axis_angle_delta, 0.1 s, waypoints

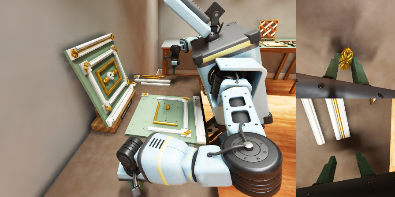R 299 -452 98, 0 0 -100, 3 -100 0, 44. L 376 530 31, 0 0 -100, 99 16 0, 27. Base. Camera 244 796 623, 20 -81 -54, -98 -21 -5

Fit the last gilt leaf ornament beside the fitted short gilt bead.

right position: 0.0 0.1 0.0
left position: -0.2 -1.3 3.7; rotation: -0.54 0.51 0.67 0.6; gripper: 1.7
base: -0.1 0.0 0.0
